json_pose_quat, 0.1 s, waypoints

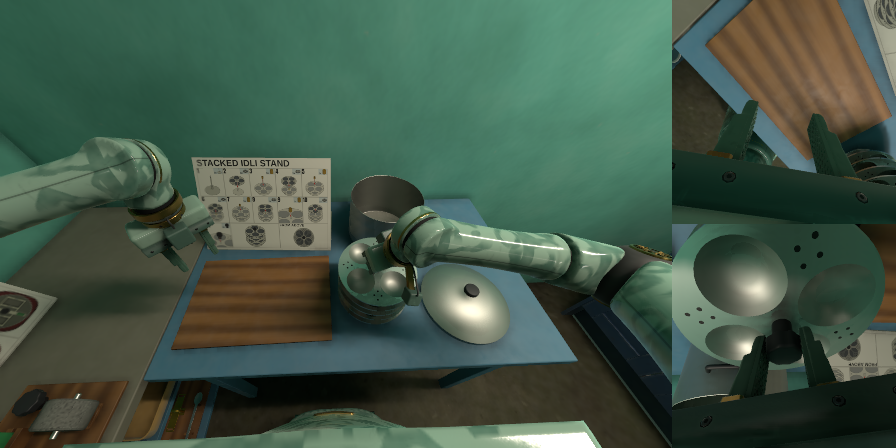R 421 -112 175, 39 14 -91, -33 94 0, 30. L 402 270 244, 1 0 -100, 67 -74 0, 50. Base. Head -2 47. Camera 129 -3 624, 68 -2 -73, -3 -100 0
{"right": {"position": [0.421, -0.112, 0.175], "rotation": [0.210, -0.166, 0.963, 0.034], "gripper": 0.030}, "left": {"position": [0.402, 0.270, 0.244], "rotation": [0.000, 0.934, 0.358, 0.003], "gripper": 0.050}, "base": [0.000, 0.000, 0.000], "head": [-0.034, 0.821]}

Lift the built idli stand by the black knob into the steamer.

{"right": {"position": [0.421, -0.112, 0.195], "rotation": [0.210, -0.167, 0.963, 0.034], "gripper": 0.000}, "left": {"rotation": [0.000, 0.935, 0.355, 0.002]}, "head": [-0.040, 0.819]}
